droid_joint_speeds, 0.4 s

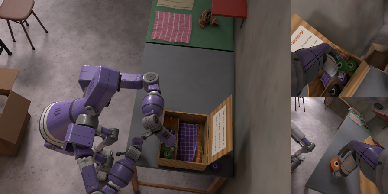R joints 109 69 -75 138 98 -59 -23, 355 -114 819, 0 0 -100, 6 100 0, 57, tips 15 11 124, 24 82 125, 7 83 125, -10 40 66. L joints 131 6 -76 94 60 -91 60, 536 -118 943, 3 8 -100, -92 39 0, 41, tips 15 -18 124, 24 -74 126, 6 -74 125, -10 -42 56. Torso joints 266. Base. Camera 513 -744 2583, -7 49 -87, 99 13 -1

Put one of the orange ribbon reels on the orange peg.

[-0.10, -0.02, -0.05, -0.04, -0.08, 0.05, -0.08, 0.41, 0.000, 0.000, 0.000, 0.000, 0.000, 0.000, 0.000, 0.000, 0.000, 0.000, 0.000, 0.000, -0.02, -0.19, -0.06, -0.22, -0.09, -0.02, 0.12, 0.73, 0.000, 0.000, 0.000, 0.000, 0.000, 0.000, 0.000, 0.000, 0.000, 0.000, 0.000, 0.000, 0.000, 0.000, 0.000, 0.000]
